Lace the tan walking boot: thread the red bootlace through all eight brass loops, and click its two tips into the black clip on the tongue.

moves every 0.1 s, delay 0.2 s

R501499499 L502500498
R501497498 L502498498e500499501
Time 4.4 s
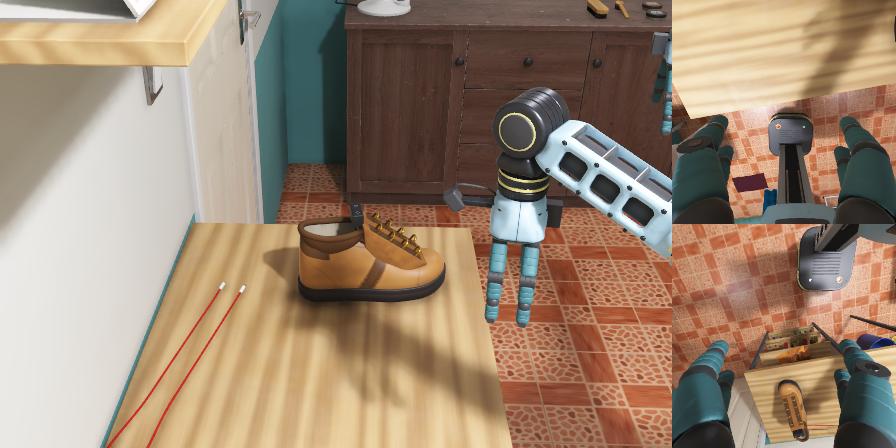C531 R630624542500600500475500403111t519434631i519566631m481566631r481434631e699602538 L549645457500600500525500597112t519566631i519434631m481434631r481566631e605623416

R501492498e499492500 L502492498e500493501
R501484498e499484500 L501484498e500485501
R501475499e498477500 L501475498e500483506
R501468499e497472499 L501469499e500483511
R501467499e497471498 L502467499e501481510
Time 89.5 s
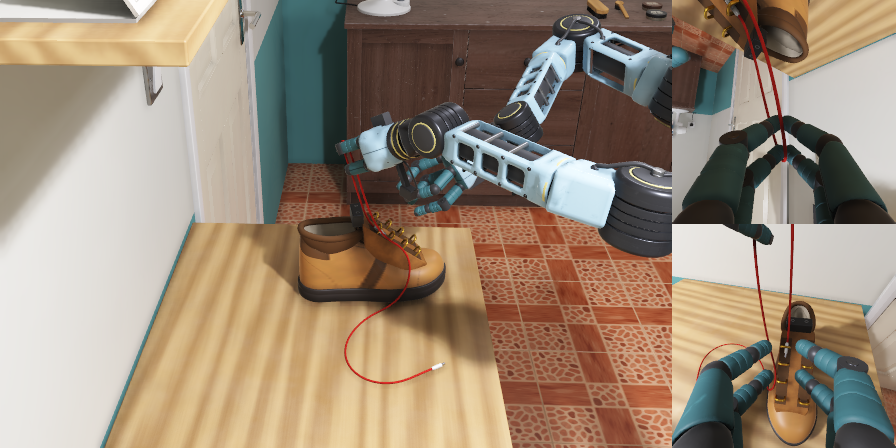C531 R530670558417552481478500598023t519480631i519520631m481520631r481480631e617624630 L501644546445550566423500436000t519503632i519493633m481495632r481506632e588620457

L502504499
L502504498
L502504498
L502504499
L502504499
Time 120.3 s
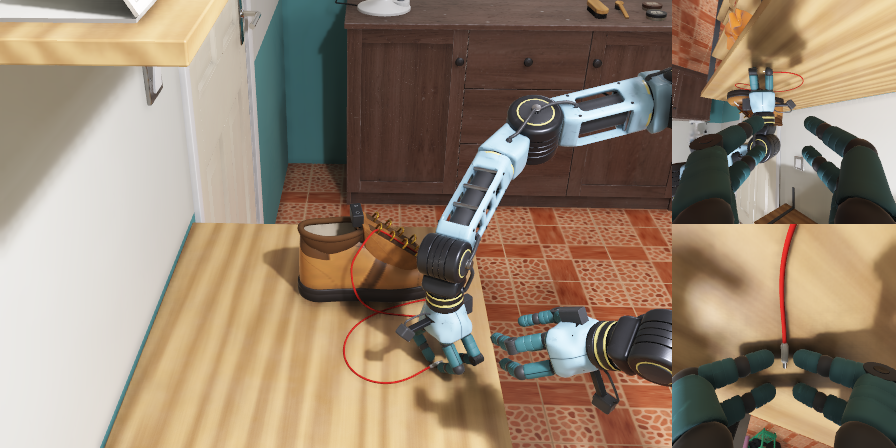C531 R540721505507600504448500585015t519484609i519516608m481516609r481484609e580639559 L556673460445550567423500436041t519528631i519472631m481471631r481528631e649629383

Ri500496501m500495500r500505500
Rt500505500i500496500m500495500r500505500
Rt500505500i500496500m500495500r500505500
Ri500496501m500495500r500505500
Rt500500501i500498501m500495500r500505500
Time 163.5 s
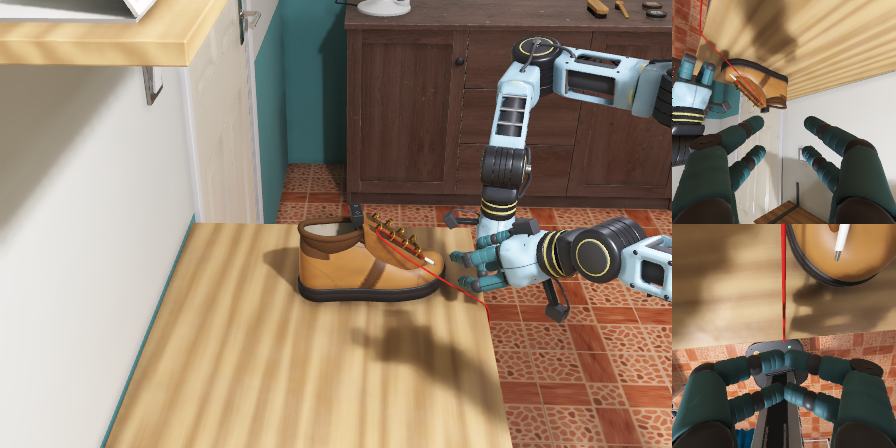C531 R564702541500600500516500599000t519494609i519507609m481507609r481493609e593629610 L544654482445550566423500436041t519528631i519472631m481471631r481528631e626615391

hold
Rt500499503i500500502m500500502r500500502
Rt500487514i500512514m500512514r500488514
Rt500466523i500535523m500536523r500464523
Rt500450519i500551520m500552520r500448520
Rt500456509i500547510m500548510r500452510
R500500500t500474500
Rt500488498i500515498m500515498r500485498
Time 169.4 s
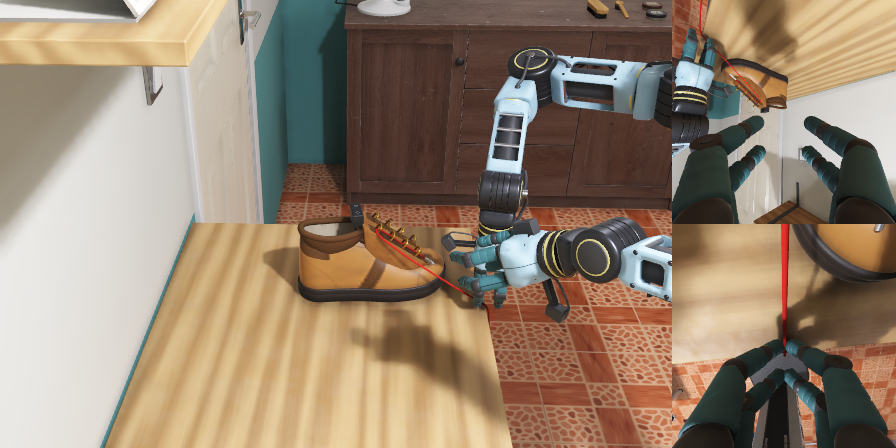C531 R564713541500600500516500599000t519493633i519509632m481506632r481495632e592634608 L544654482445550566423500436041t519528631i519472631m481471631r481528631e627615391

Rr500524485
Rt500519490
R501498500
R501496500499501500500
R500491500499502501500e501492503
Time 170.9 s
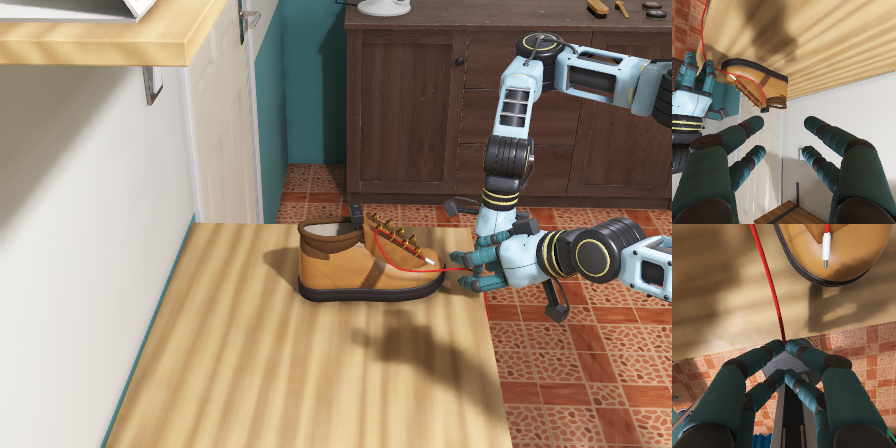C531 R563698540495600495527506596000t519493632i519509632m481506632r481496632e595627612 L544654482445550567423500436041t519528631i519472631m481471631r481528631e627615391

R498467498494511504500
R499472498495509504500
R500479499496507503500
R500487499
hold
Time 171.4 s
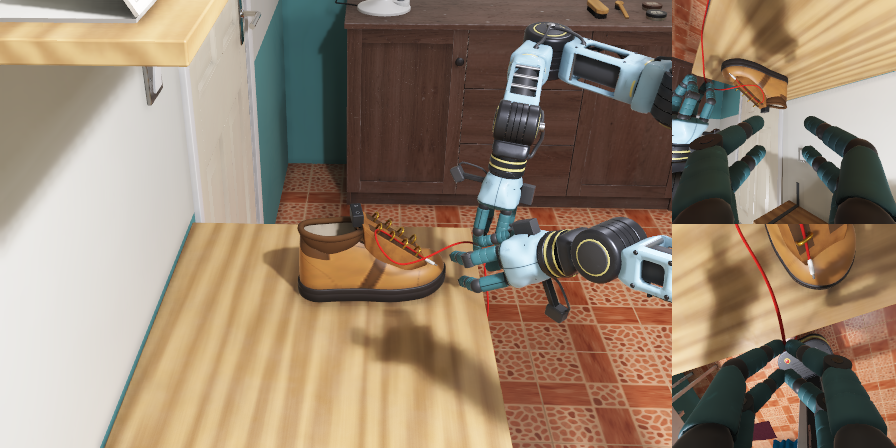C531 R562683539486598487542518589000t519493632i519509632m481506632r481496632e598624617 L544654482445550567423500436041t519528631i519472631m481471631r481528631e627615391

R501498500500501500500
hold
hold
hold
hold
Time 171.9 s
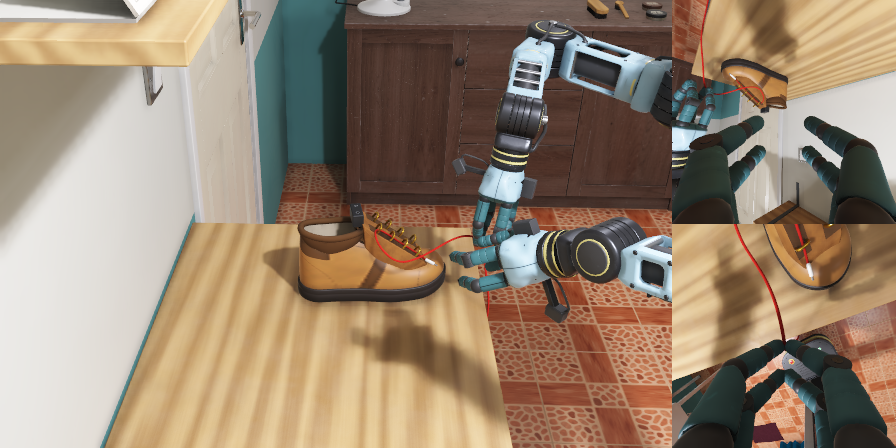C531 R562681539485598486544519588000t519493632i519509632m481506632r481496632e599623617 L544654482445550566423500436041t519528631i519472631m481471631r481528631e626615391

hold
hold
hold
hold
hold
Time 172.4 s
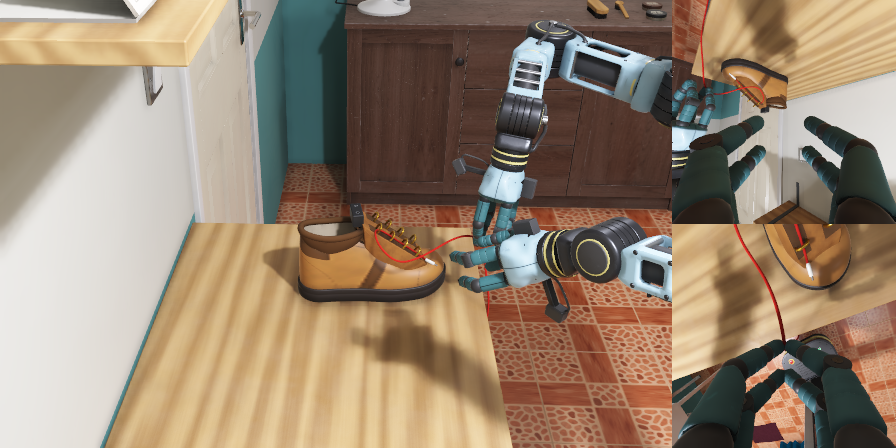C531 R562681539485598486544519588000t519493632i519509632m481506632r481496632e599623617 L544654482445550566423500436041t519528631i519472631m481471631r481528631e627615391

R499496500499502501500
R496490499497504502500
R492481498495508504500
R489474497493512505500
R487469496492514506500e504489502
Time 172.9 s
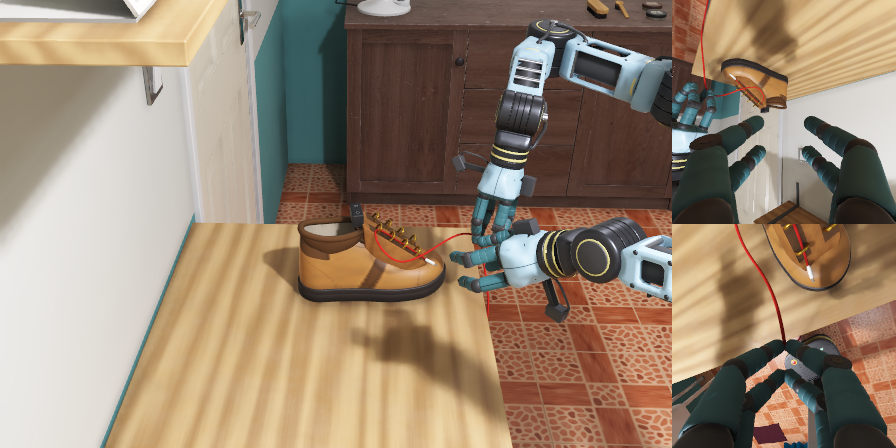C531 R561679539483597485546521586000t519493632i519509632m481506632r481496632e600623617 L544654482445550566423500436041t519528631i519472631m481471631r481528631e627615391

R486466496492516507500
R485465496491516507500 L502502503501500499500
R484466496491516507500 L504505507501500498500t500495500i500505500m500505500r500495500
R481468497491516507500 L507511515501500495500
R478471497492515507500 L509517522501500492500i500505500m500505500r500495500
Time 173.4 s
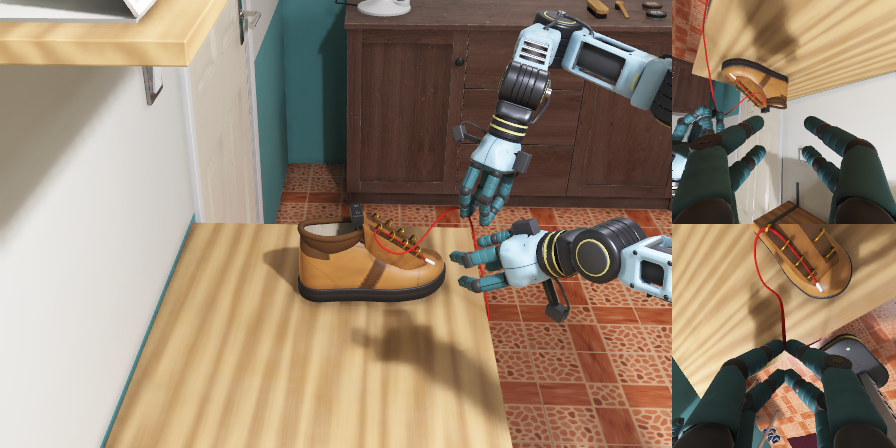C531 R554665537470593479561536570000t518493633i519509632m481506632r481496632e601618619 L544654483445550567423501436040t519528631i519472631m481472631r481528631e626615391

R474474496492515507500 L511522528502500490500t500499500i500502500m500501500r500499500
R472477496492514506500 L512524531502500489500t500496499i500507498m500506498r500494498
R470478495492514506500 L513525532503500488500t500497500i500502500m500503500r500497500e474496518
R470478496492514507500 L513525532503501488500t500497500i500505499m500506499r500495499
R470479496492515507500 L514525533503501488500t500501501i500499501m500499501r500502501
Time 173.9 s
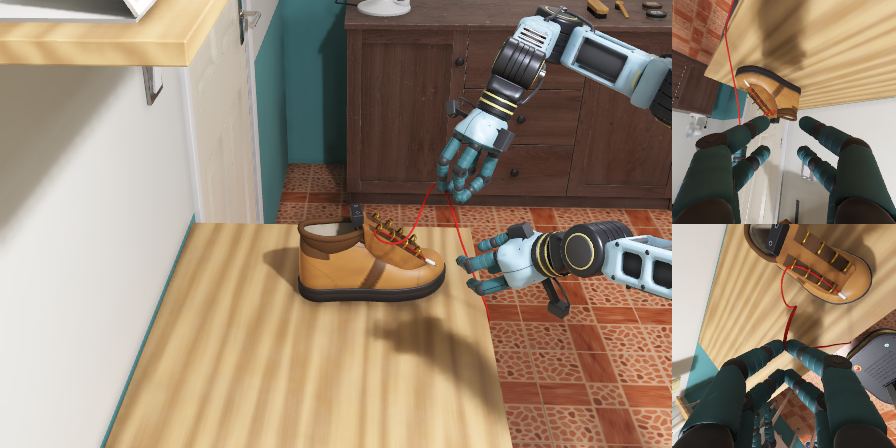C531 R542653535456586476571550550000t518493633i519509632m481506632r481496632e600616617 L548663493452556568424512436027t519522630i519479631m481478631r481522630e619613395

R470479496492514507500 L514526532502500488500t500500501m500499501r500501501
R469482496493513506500 L514525532502500489500
R469487496494511506500 L513525532502500489500
R469493496495510505500 L513525532503501489500e476509525
R469497496495509505500e490498485 L513525532503501488500
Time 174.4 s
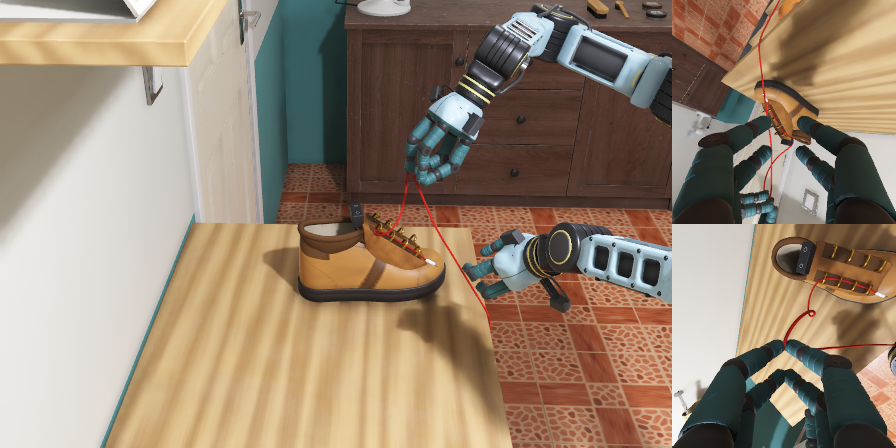C531 R528644534443579477574561528000t518493633i519509632m481506632r481496632e597614612 L554674508463561570427528437026t519521632i519479631m481479631r481521631e608615404

R469499496496508504500 L514525532503500488500
R469500497496507504500 L514525532502500488500
R469500496496507504500 L513525532502500489500
R469501496497507504500 L513525531502500489500
R472501497497506504500 L512522527502500490500
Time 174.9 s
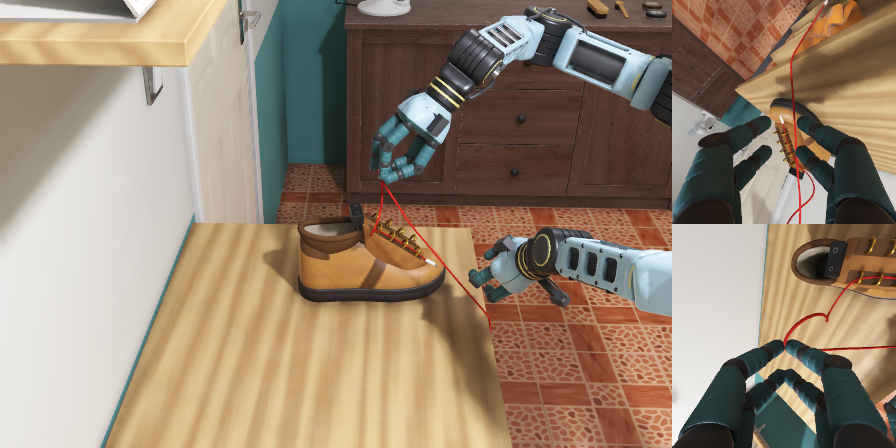C531 R513643532436575480573566514000t518493632i519509632m481506632r481496632e592613606 L559686522475564572434543439026t519521632i519479631m481479631r481521631e599620415

R477501497497505503500 L510518522502500492500
R486501498 L507511514502500495500e493506514
R493500499 L504506508e496502509
Le498500505
hold
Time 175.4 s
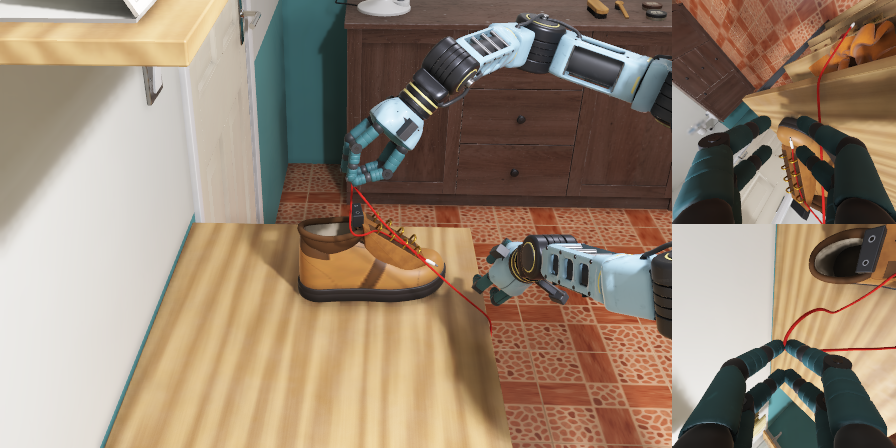C531 R502643531432571482572569506000t518493632i519509632m481506632r481496632e588614600 L563694532484565574440553440026t519521632i519479631m481479631r481521631e593627424

hold
hold
hold
hold
L502500499
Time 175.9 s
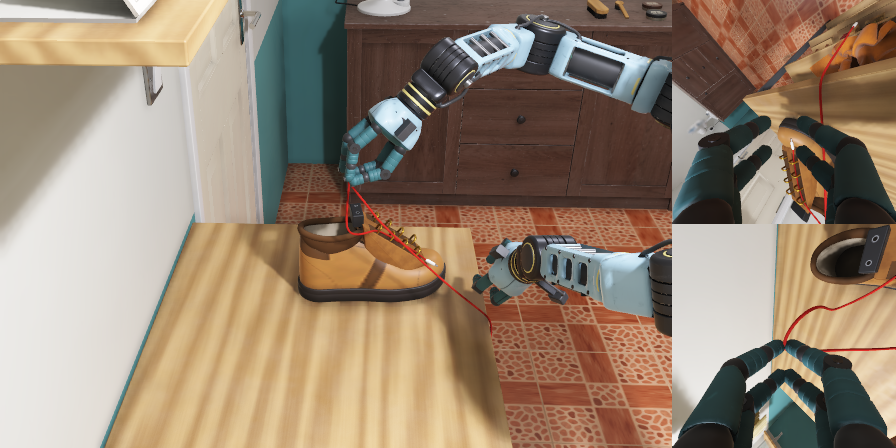C531 R502643532432571482571570506000t518493632i519509632m481506632r481496632e588615600 L563695533484565574440553440026t519521632i519479631m481479631r481521631e593627425

R502499499 L503499498
hold
hold
hold
hold
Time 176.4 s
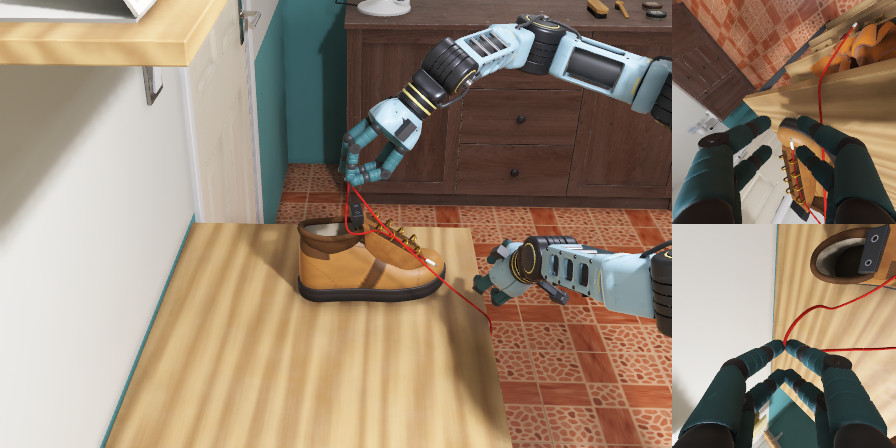C531 R502643531432571482571570506000t518493632i519509632m481506632r481496632e588615600 L564695532484565574440553440026t519521632i519479631m481479631r481521631e593627425

hold
hold
hold
hold
hold
